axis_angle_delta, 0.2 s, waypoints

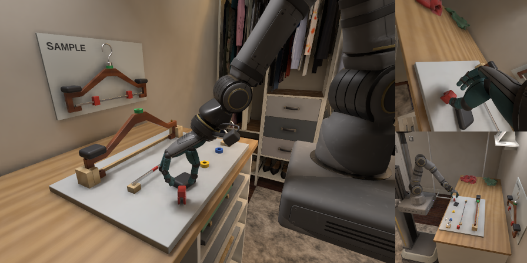R 380 201 918, 0 0 -100, 87 48 0, 30, tips 13 18 104, 18 60 105, 3 60 106. Base. Camera 163 520 1166, 45 -83 -33, -88 -48 0

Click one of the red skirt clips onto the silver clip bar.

position: 0.0 0.1 -2.2; rotation: 0.03 -0.17 -0.99 0.7; gripper: 3.0; thumb: 0.0 0.0 0.0; index: 0.0 0.0 0.0; middle: 0.0 0.0 -0.1
base: 0.0 0.0 0.0
